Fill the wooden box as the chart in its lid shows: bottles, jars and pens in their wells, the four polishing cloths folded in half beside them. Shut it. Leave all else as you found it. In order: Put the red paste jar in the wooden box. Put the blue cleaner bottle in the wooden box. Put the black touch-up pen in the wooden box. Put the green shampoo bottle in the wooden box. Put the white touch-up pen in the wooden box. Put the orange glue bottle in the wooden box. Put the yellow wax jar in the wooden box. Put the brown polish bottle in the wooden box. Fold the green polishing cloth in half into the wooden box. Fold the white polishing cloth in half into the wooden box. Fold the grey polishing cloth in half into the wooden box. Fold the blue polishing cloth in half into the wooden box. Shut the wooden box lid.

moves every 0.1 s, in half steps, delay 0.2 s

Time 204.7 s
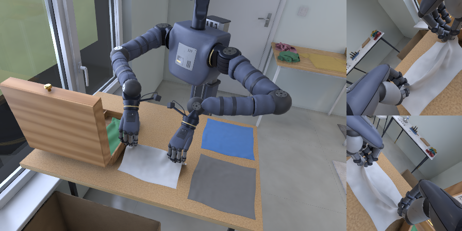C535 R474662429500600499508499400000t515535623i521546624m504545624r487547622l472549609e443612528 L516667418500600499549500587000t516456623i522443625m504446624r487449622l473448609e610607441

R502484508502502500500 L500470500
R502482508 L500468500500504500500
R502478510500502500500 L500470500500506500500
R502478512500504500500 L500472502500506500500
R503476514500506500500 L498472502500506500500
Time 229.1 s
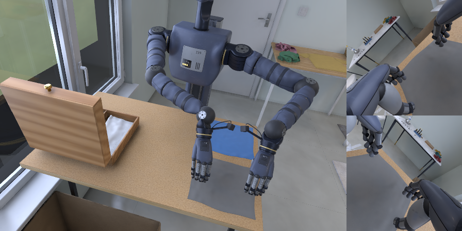C535 R545675408499600498497498400056t515512625i521585626m504583625r487582621l473585609e489617492 L589672396499600499543501590056t515488624i521417625m504417625r487417622l472416609e653608476

R498504500t500502500i500495500m500497500r500498500l500497500 Lt500499500m500502500r500502500l500502500
Rm500497500 L500502500t500498500m500501500r500503500
R500502500t500503500i500498500r500496500l500496500 L500502502t500493500i500503500m500502500r500504500l500503500
R500504500t500501500i500498500m500498500r500498500l500499500 Lt500498500i500504500m500504500
R500506500t500502500m500499500r500498500l500498500 L500500500t500497500i500503500m500502500
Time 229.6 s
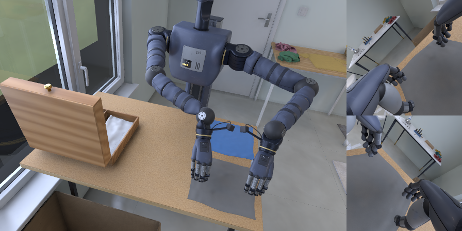C535 R545676408499600498497498400050t515515625i521580626m504580625r487581621l472582609e490618492 L589673396499600499543501590051t515485624i521419625m504419625r487420622l472418609e653609476

R500506500t500499500i500498500m500499500l500499500 L498502500t500502500m500501500
R500506500t500501500i500497500m500498500r500498500l500498500 L498502500t500499500i500503500m500502500r500502500l500502500
R500506502498500500500t500503500i500498500m500499500r500498500l500498500 L500502500498500500500t500498500i500502500m500501500
R500506502t500501500i500498500m500499500l500499500 L500502500t500499500m500502500
R500506500t500503500i500498500m500499500r500499500l500499500 L500502500t500498500i500502500l500501500
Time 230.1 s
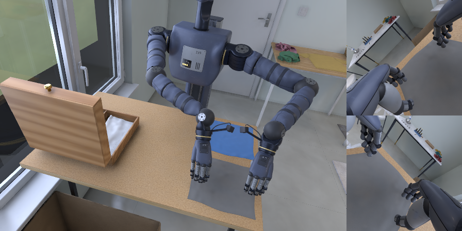C535 R545677408499600498497498400045t515517625i521577626m504578625r487577621l472579609e490619492 L589674396499600499543501590044t515482624i521424625m504422625r487423622l472421609e653609476

R500506500i500497500m500498500r500498500l500498500 L500502500t500499500r500502500l500502500
R500508500t500503500m500499500r500497500 L500504500t500498500r500503500l500503500
R500508500t500501500m500499500r500499500 Lt500494499i500503499m500502499l500502500
R500506500m500497500r500499500l500499500 L500504500t499500500i500501500m499500500
Rt499501500i500498500m500498500r500498500l500498500 Lt500497500i500503500m500501500r500502500l500502500
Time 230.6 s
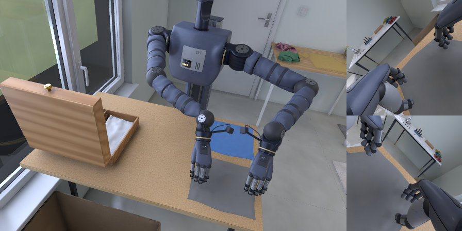C535 R545679408499600497497497400039t516521625i521573626m504576625r487574621l472577609e490620492 L589674396499600498543502590040t515480624i521426625m504424625r488426622l472424609e653609476

R498502500t500503500m499500500l500498500 Lt500500501i500501501m500504501
R500504500t500508498i500495499m500499499r500498500l500498500 L498500502t500497500i500501500m500501500
R500508500t500501500i500499500m500497500 L498502502t500501500m500501500
R500508500t499500500i500499500m500498500r500498500l500498500 L500504500t500498500i500503500m500501500r500502500l500502500
R500506500t500498501m500496501r500498500l500498500 Lt500494499i500505500m500503500
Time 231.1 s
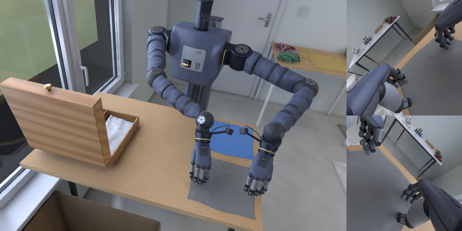C535 R545681408499600497497497400030t515526624i521570625m504573625r487572621l472574609e491621492 L589675396499600498543502590034t515476624i521429625m504426625r488428622l472426609e653609476

R500506500t500504499i500498499m500501500 L500502500t500499500i500502500m500504500
R500508502t500501500i500499500m500499500 L498502500
R498508502t500502500i500498500m500497500r500498500l500498500 L498502500t500501501i500501500m500502500r500502500l500503500
R498508500t501502500i500500501m500499500r500495500l500495500 L500504500t500498500i500502500m500500499
Rt501507499i500497500m500498500 Lt500499500i500501500m500502500
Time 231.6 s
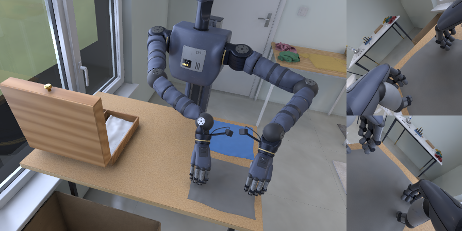C535 R545682408499600497497497400029t515526624i521569625m504570625r487570621l472572609e491621493 L588676396499600498543502590029t515475624i521432625m504430625r488430622l472428609e653610476

Rt501510498i500496499m500498499r500496500l501496500 L500504498
Rt501508498 L500504498t500498500i500502500r500503500l500502500
Rt501507498i500497499m500498499r500498500l500498500 L500506498m500499500
Rt501505499m500498500 Lt500493498i500504499m500501499
L500502500t500499500i500501500m500501500
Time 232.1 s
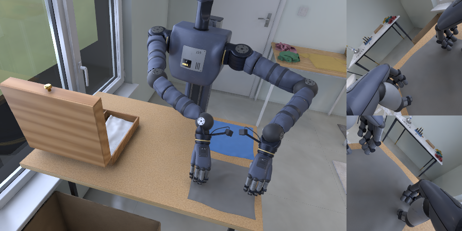C535 R545682408499600497497497400019t515532623i521565624m504568624r487564621l473566609e491622493 L589677396499600498543502590025t515473624i521434625m504432625r488433622l472431609e652610476

R498506498t501504500l500499500 L500502500t500496499i500502499m500502500r500502500l501502500
Ri500499500m500499500r500499500 L500504500t500501501i500501501m500504501
Rt500504499i500498500l500498500 Lt500499500i500501500m500499500
Rt500504499i500498500m500498500r500498500 Lt500502501m500501500
Ri500498500 L500504498t500501500m500502500
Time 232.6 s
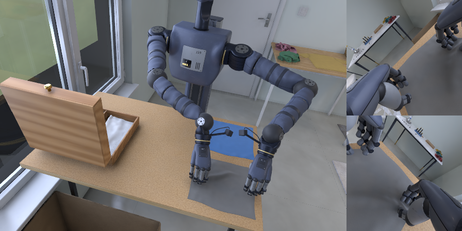C535 R545682408499600497497497400015t515535623i521563624m504566624r487563621l472565609e491622493 L589677396499600498543502590018t515469624i521437625m504435625r488436622l473434609e652610476

R498508498t501504500l500499500
Rm500499500r500499500 L500504498
Ri500499500m500499500r500499500l500499500 L500504498
Rt500502500m500498500r500498500l500498500
Rt501500500m500499500 L500504498
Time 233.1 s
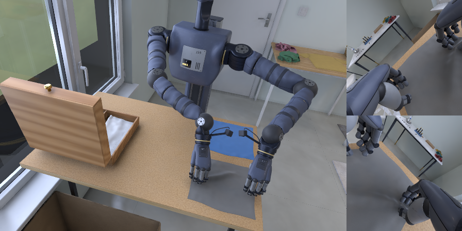C535 R545683408499600497497497400010t515537623i521561624m504564624r488561621l472563609e491622493 L589678396499600498543502590018t515470624i521437625m504437625r488436622l473434609e652610476

Rt500499500i500501500r500498500
Rt500498501i500501501
Rt500497501i500502501
hold
R498508498t500496501l501499500 Lt500503500i500496500m500497500r500496500l500497500
R498506498m500500501 Lt500511500i500488500m500488500r500488500l500489500
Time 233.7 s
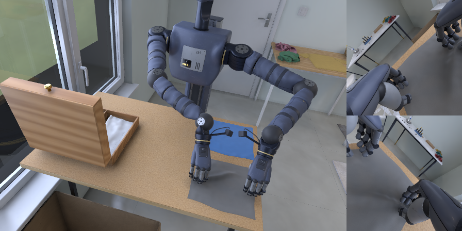C535 R545682408499600497497497400010t515537623i521560625m504563624r488558621l472561609e491622493 L589679396499600498543502590018t515470624i521437625m504437625r488436622l473434609e652610476

R498504498 L498502498t500519500i500480500m500485500r500481500l499481500
R498500498 L497504496498502500500t500522500i500478500m500480500r500483500l499479499
R498496500m500501500 L497506496m500484500r500487500l500486499
R498496500502500498500t500494501i500504500m500503500r500503501l499503500 L498506498500502500500t500508500r500492500
R498494500t500489501i500509500m500509500r500510501l500510501 L498502498500502500500
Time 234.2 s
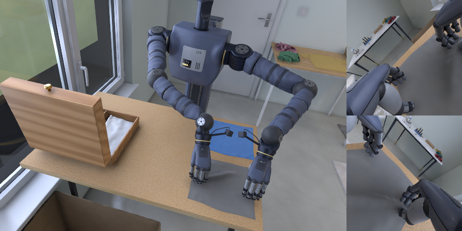C535 R545682408499600497497497400014t515534624i521562625m504563625r488558621l473560609e491621493 L588680395499600497544503590067t515494624i521411625m504412626r488413622l472409609e652611475

R498496500500500500500t500485501i500514500m500513500r500515500l499516501 L498500500m500499500
Rt500487500m500511500l500512500
Rt500492500i500507500r500510499l501509499
Rr500506500l501506499
L500500500
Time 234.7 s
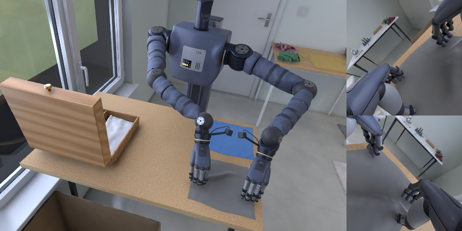C535 R545681408500600497497497400044t515518624i521576625m504577625r487574621l472576610e491621493 L588680395499600497545503589070t515496624i521411625m504411625r488411622l472409609e652611475

hold
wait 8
R500504500 L500502500
R500506500 L500504500
R500508500 L500506500
R500508500 L500506500
